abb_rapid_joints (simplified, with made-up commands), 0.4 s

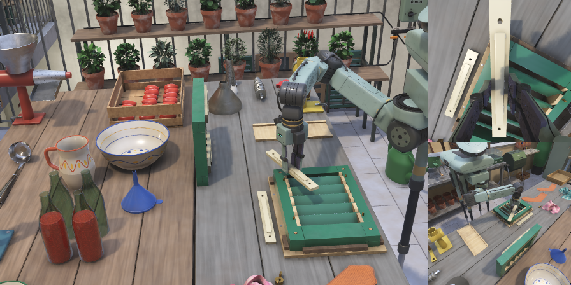R joints 53 111 -73 115 116 -95 -48, 621 73 980, 0 0 -100, -90 -43 0, 29. Torso joints 618. Base. Camera 866 1417 1848, 0 -87 -50, -100 3 -5
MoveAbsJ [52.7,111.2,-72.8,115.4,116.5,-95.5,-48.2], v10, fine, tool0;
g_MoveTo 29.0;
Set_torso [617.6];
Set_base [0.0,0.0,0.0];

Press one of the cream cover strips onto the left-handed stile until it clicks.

MoveAbsJ [42.5,110.4,-75.4,111.1,114.2,-95.4,-25.6], v150, fine, tool0;
g_MoveTo 21.1;
Set_base [-0.1,0.0,0.0];
